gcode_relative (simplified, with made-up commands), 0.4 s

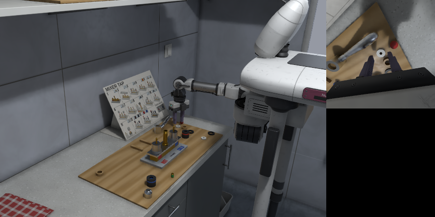R 724 -292 48, 0 1 -100, -34 -94 -1, 40. Base. Camera -73 1123 801, 50 -78 -39, -84 -55 3

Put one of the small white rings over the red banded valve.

G91 G1 X0.1 Y-0.7 Z-17.7 A-0.5 B0.0 C16.7 S39.9
